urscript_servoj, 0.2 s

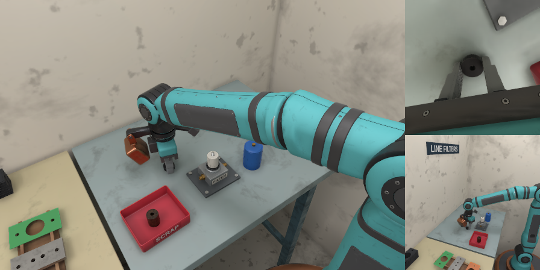R joints -5 -5 115 0 70 -59, 584 45 15, 0 0 -100, -90 44 0, 31. Camera 65 360 674, 56 -49 -67, -68 -73 -3
servoj([-0.0836, -0.0858, 2.0088, 0.0033, 1.2192, -1.0310])
rq_move(182)

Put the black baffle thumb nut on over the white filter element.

servoj([-0.0831, -0.1094, 1.9363, -0.0009, 1.3092, -1.4313])
rq_move(205)
